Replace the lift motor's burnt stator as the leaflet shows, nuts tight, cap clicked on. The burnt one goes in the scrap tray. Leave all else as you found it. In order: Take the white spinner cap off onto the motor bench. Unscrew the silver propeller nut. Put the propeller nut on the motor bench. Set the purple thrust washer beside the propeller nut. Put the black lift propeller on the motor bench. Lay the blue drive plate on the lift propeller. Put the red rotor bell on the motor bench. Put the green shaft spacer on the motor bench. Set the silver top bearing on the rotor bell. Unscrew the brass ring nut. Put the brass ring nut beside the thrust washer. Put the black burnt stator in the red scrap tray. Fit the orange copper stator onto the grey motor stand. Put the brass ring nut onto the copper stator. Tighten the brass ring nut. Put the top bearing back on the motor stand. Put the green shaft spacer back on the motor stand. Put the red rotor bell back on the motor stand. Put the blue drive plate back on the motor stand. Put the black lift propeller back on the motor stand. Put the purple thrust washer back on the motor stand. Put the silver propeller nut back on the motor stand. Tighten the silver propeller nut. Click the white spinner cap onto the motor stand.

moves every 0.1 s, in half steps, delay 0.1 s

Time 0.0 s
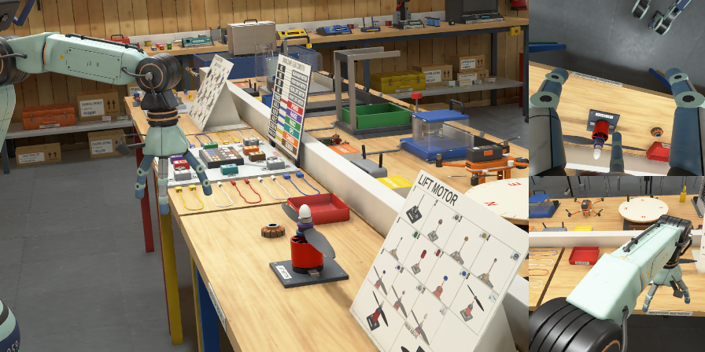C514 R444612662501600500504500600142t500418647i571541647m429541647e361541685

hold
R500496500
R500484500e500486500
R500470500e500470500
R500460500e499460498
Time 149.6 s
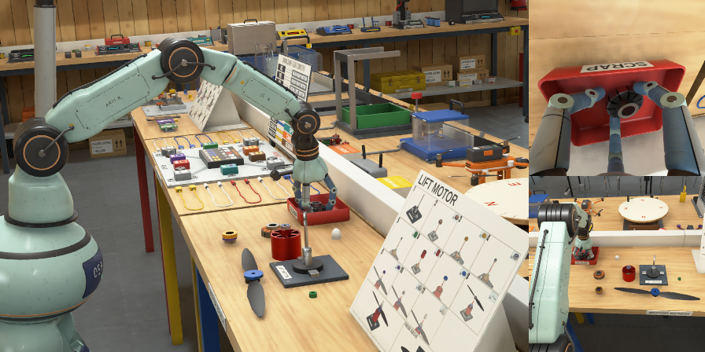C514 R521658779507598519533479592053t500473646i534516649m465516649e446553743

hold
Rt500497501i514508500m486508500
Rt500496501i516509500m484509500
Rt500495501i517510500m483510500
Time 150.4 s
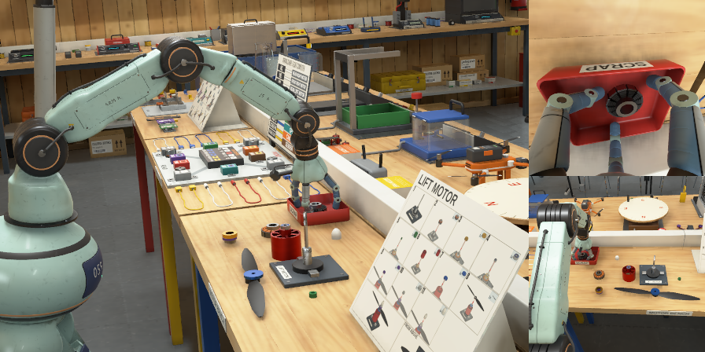C514 R521658779508598519533479592078t500471647i550525649m449525649e446553743

Rt500497501
Rt500498501m502499500
Rt500499500
hold
Rt500499500
R500502500t500499500
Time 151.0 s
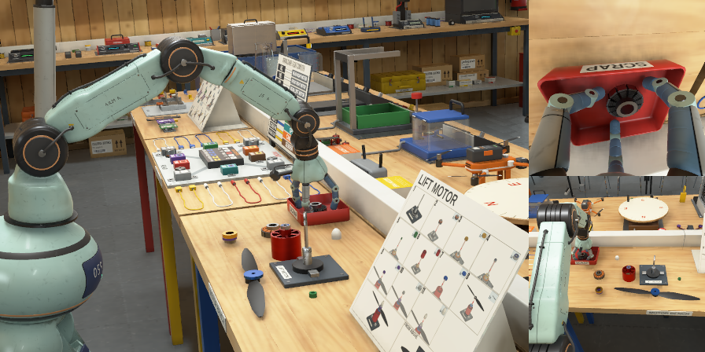C514 R521658779507598519533479592071t500472646i546523649m454523649e446553743

R500484500
R500464500
R500448500i500501499m500501499
R500442500i500502498m501502498
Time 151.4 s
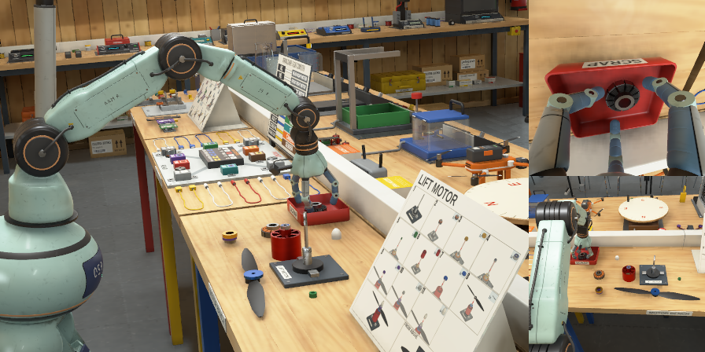C514 R521651779508598519533479592072t500471647i546523649m454523649e444549742

R500450500t500501500m501503498
R502462499i500502498
R500482500m500502499
R500494500i500501499
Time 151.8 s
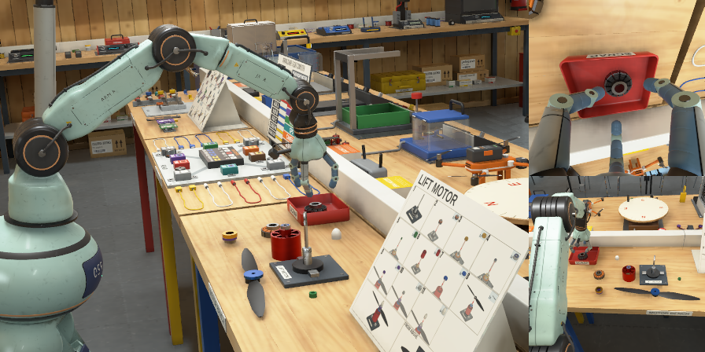C514 R521643779508598520533479592072t500472646i545525647m455525647e442545742

hold
Ri500501500
Rt500484500i495498500m505497499
Rt500472501i505503500m494503500
Rt500466502i516509500m484510500
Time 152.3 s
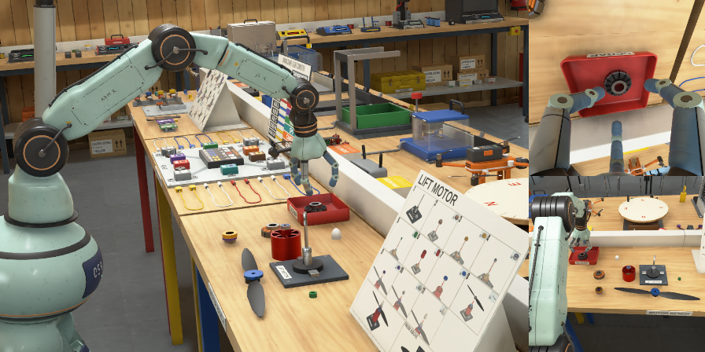C514 R521643779507598520533479592073t500469647i545526647m456526647e442545742

Rt500459499i527516500m472516500
hold
Rt500484499
Rt500495499
